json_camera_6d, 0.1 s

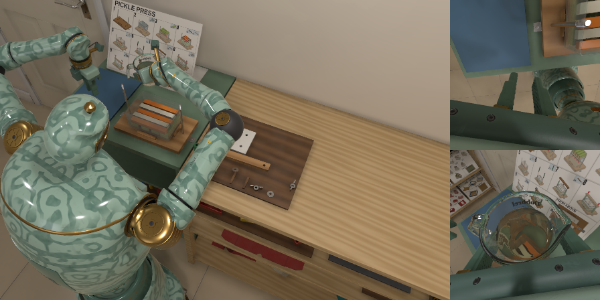R -273 -282 1291, -45 -21 87, 84 -43 33, 85. L -479 -218 1308, -3 60 80, 72 57 -40, 25. Base. Camera 1123, 2 -59 -81
{"right": {"position": [-0.273, -0.282, 1.291], "rotation": [-0.309, -0.877, -0.369, 0.838, -0.434, 0.330], "gripper": 0.085}, "left": {"position": [-0.479, -0.218, 1.308], "rotation": [0.694, -0.566, 0.444, 0.719, 0.570, -0.397], "gripper": 0.025}, "base": [0.000, 0.000, 0.000]}

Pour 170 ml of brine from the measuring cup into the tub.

{"right": {"position": [-0.281, -0.285, 1.290], "rotation": [-0.316, -0.871, -0.376, 0.828, -0.446, 0.340], "gripper": 0.075}, "left": {"position": [-0.478, -0.218, 1.309], "rotation": [0.695, -0.566, 0.444, 0.719, 0.570, -0.397], "gripper": 0.025}, "base": [0.000, 0.000, 0.000]}
